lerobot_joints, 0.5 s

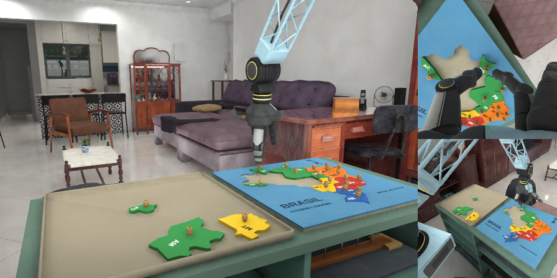R joints 23 52 3 89 -8 34 45, 774 -288 68, 7 -7 -100, 49 -86 9, 21, tips 0 -23 176, 30 122 160, 0 21 178, -30 124 157. Torso joints 536. Base. Camera 102 550 326, 73 -66 -19, -67 -74 -1
{"j1.pos": 23.2, "j2.pos": 51.6, "j3.pos": 2.9, "j4.pos": 89.0, "j5.pos": -7.6, "j6.pos": 34.4, "j7.pos": 44.8, "grip.pos": 14, "thumb_x.pos": 0.0, "thumb_y.pos": -23.1, "thumb_z.pos": 176.0, "index_x.pos": 30.3, "index_y.pos": 121.8, "index_z.pos": 159.7, "middle_x.pos": 0.0, "middle_y.pos": 20.9, "middle_z.pos": 177.8, "ring_x.pos": -30.3, "ring_y.pos": 124.2, "ring_z.pos": 157.5, "t1.pos": 536.3, "forward.pos": 0.0, "left.pos": 0.0, "turn_left.pos": 0.0}

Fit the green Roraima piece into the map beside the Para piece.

{"j1.pos": 23.0, "j2.pos": 52.9, "j3.pos": 2.5, "j4.pos": 90.8, "j5.pos": -7.6, "j6.pos": 28.6, "j7.pos": 45.0, "grip.pos": 14, "thumb_x.pos": 0.0, "thumb_y.pos": -23.0, "thumb_z.pos": 176.1, "index_x.pos": 30.3, "index_y.pos": 124.7, "index_z.pos": 157.3, "middle_x.pos": 0.0, "middle_y.pos": 21.0, "middle_z.pos": 177.8, "ring_x.pos": -30.3, "ring_y.pos": 124.6, "ring_z.pos": 156.9, "t1.pos": 536.4, "forward.pos": 0.0, "left.pos": 0.0, "turn_left.pos": 0.0}
